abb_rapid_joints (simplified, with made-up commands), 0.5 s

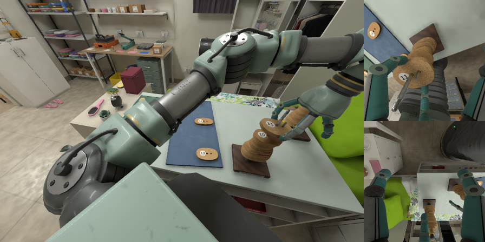R joints 143 43 -118 71 -119 148 54, 465 -369 431, 0 0 -100, 0 100 0, 142, tips 0 -82 147, 71 41 147, -71 41 147. L joints 108 -1 -92 65 -123 137 -45, 507 -17 244, -10 18 -98, 50 -84 -20, 123, tips 0 112 126, 42 -23 147, -43 -23 147. Torso joints 304. Base. Head 43 45. Camera 86 53 542, 51 48 -71, 68 -73 0
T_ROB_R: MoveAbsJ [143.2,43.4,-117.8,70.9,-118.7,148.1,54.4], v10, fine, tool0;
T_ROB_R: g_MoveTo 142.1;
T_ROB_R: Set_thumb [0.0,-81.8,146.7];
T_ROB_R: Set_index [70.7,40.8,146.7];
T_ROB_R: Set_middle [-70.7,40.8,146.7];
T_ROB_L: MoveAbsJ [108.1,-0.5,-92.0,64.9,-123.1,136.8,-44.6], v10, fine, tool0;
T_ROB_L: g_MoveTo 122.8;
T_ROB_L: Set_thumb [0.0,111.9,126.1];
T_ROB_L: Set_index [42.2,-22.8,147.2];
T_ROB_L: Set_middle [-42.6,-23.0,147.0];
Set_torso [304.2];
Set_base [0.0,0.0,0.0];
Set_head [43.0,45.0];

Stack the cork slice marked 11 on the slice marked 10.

T_ROB_R: MoveAbsJ [143.3,43.3,-117.7,70.9,-118.7,148.1,54.4], v10, fine, tool0;
T_ROB_L: MoveAbsJ [105.5,-4.6,-98.2,60.4,-123.2,137.4,-47.2], v100, fine, tool0;
T_ROB_L: g_MoveTo 107.8;
T_ROB_L: Set_thumb [0.0,111.8,126.1];
T_ROB_L: Set_index [17.5,-19.8,143.1];
T_ROB_L: Set_middle [-18.0,-20.1,142.9];
